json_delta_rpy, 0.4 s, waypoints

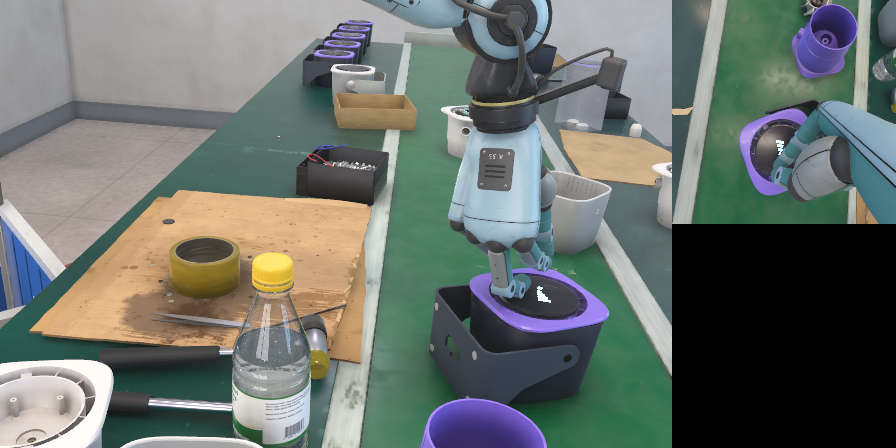R 665 598 140, -8 67 -73, 32 -68 -66, 7, tips 18 50 147, 20 61 149, 4 88 150, -12 51 67, -26 50 61. Camera 1038 7 448, -71 58 -40, 62 79 5

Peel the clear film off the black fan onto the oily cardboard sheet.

{"arm": {"position": {"x": 1.3, "y": -3.7, "z": -8.2}, "rotation": {"roll": 6.3, "pitch": 3.6, "yaw": 0.1}, "grip": 0.00, "thumb": {"thumb_x": 7.5, "thumb_y": 41.2, "thumb_z": -24.2}, "index": {"index_x": 8.0, "index_y": -38.9, "index_z": -24.9}, "middle": {"middle_x": -0.9, "middle_y": 12.7, "middle_z": 1.7}, "ring": {"ring_x": -0.1, "ring_y": 0.3, "ring_z": -0.1}, "little": {"little_x": 0.9, "little_y": -0.8, "little_z": 0.7}}}
